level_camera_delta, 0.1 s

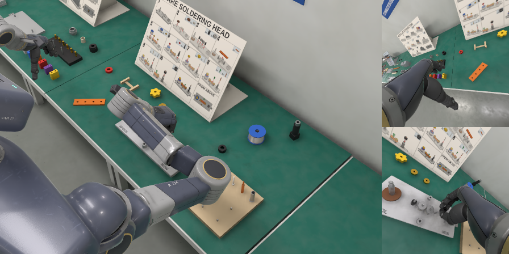R -97 1015 888, 0 100 0, 79 0 61, 5, tips 15 36 124, 24 54 125, 6 58 125, -10 43 56, -22 42 51. L -473 903 1082, 0 100 0, -31 0 -95, 96, tips 15 12 123, 21 -106 124, 4 -106 125, -13 -107 122, -28 -104 102. Base. Camera 1097, 0 74 67, 100 0 0

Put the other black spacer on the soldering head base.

R500503500502500500495t501513496i498495498m500494497r500500500l501499500 L500500500 B500500500
